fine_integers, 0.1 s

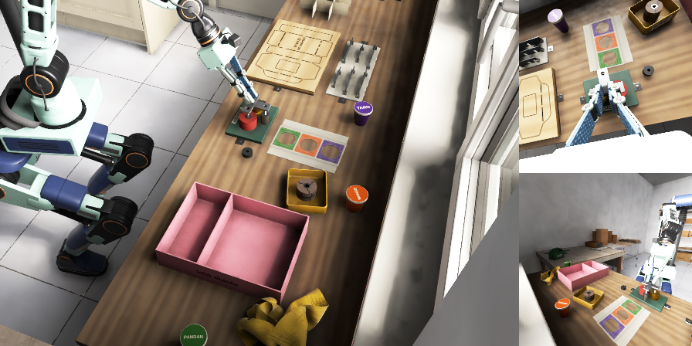R 592 -14 821, 53 -16 -83, -29 -96 0, 13. Base. Camera 672 -1063 1732, -3 65 -76, 100 6 2
59202,-1430,82149,28973,-4233,8821,1287,0,0,0

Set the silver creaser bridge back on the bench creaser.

59217,-1347,81506,28972,-4229,8820,712,-12,9,0
